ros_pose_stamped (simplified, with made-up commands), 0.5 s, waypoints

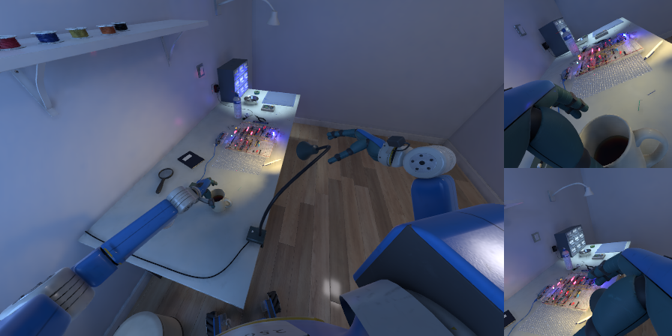R 479 -380 408, 47 69 -54, 86 -49 12, 96, tips 15 -12 123, 21 106 124, 4 106 125. L 620 28 109, 11 -30 -95, -96 20 -18, 96, tips 15 9 124, 21 -104 125, 4 -104 126. Base. Camera 131 -22 742, 68 -18 -71, -26 -97 0
right_pose: {position: {x: 0.4787, y: -0.3798, z: 0.4079}, orientation: {x: -0.745, y: -0.466, z: -0.437, w: 0.192}}
right_gripper: {position: 0.0960}
right_thumb: {thumb_x: 0.0150, thumb_y: -0.0120, thumb_z: 0.1231}
right_index: {index_x: 0.0212, index_y: 0.1056, index_z: 0.1243}
right_middle: {middle_x: 0.0040, middle_y: 0.1063, middle_z: 0.1253}
left_pose: {position: {x: 0.6204, y: 0.0284, z: 0.1092}, orientation: {x: 0.611, y: -0.774, z: 0.156, w: 0.050}}
left_gripper: {position: 0.0960}
left_thumb: {thumb_x: 0.0151, thumb_y: 0.0095, thumb_z: 0.1239}
left_index: {index_x: 0.0207, index_y: -0.1041, index_z: 0.1247}
left_middle: {middle_x: 0.0040, middle_y: -0.1042, middle_z: 0.1257}
base: {forward: 0.0000, left: 0.0000, turn_left: 0.000}

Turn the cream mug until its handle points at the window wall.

right_pose: {position: {x: 0.4789, y: -0.3803, z: 0.4076}, orientation: {x: -0.745, y: -0.466, z: -0.437, w: 0.192}}
left_pose: {position: {x: 0.6132, y: 0.0107, z: 0.1299}, orientation: {x: 0.605, y: -0.788, z: 0.034, w: -0.112}}
left_thumb: {thumb_x: 0.0156, thumb_y: 0.0100, thumb_z: 0.1238}
left_index: {index_x: 0.0207, index_y: -0.1037, index_z: 0.1256}
left_middle: {middle_x: 0.0041, middle_y: -0.1041, middle_z: 0.1255}
base: {forward: 0.0000, left: -0.0001, turn_left: 0.000}
